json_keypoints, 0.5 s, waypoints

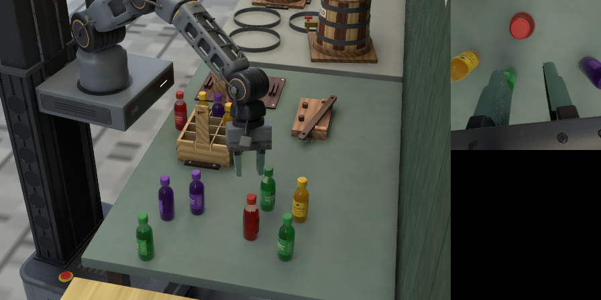R 607 -272 157, 12 -22 -97, -88 -48 0, 37. Base. Camera 1018 -1358 993, -33 76 -56, 92 39 -1
{"arm": {"points": [592.7, -246.1, 273.6, 631.8, -258.4, 157.2, 581.4, -286.0, 157.4]}, "base": [0.0, 0.0, 0.000]}

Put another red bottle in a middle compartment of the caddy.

{"arm": {"points": [618.6, -293.9, 270.8, 661.7, -308.9, 156.1, 613.2, -339.8, 156.3]}}
